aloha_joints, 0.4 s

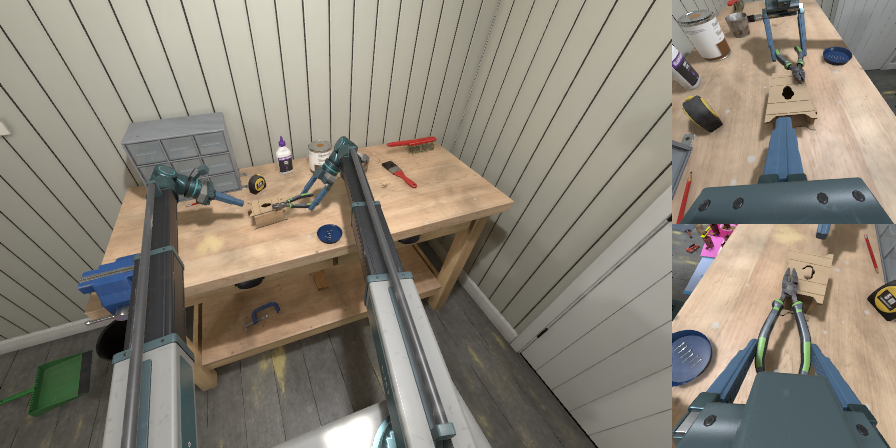R joints 13 208 226 40 -103 -106, 847 -194 930, -8 66 -74, 99 14 2, 75. L joints 4 196 223 53 -93 -92, 870 42 964, 0 -80 -60, -100 -1 0, 0. Torso joints 619. Camera 41 -27 1575, 69 -24 -68, -33 -94 0
[0.077, 0.196, 0.223, 0.928, -1.627, -1.614, 0.00, 0.220, 0.208, 0.226, 0.704, -1.798, -1.856, 0.93, 0.619]

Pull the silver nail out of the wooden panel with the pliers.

[0.020, 0.192, 0.218, 0.984, -1.583, -1.577, 0.00, 0.221, 0.208, 0.226, 0.704, -1.798, -1.857, 0.82, 0.619]
